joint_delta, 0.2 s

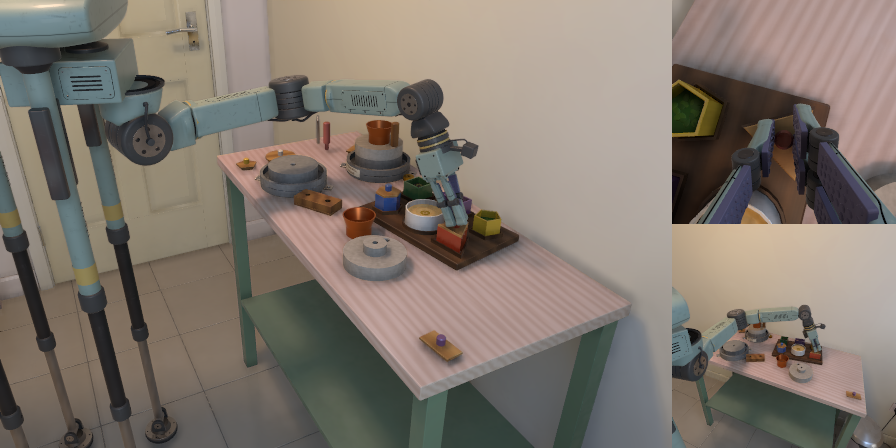R joints -30 92 80 84 92 74 -8, 866 -192 94, 30 -31 -90, -72 -70 0, 14. Torso joints 612. Base. Camera 475 -1202 650, 12 87 -48, 99 -14 0

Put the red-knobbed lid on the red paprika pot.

R500500500500500500500513 B500500500
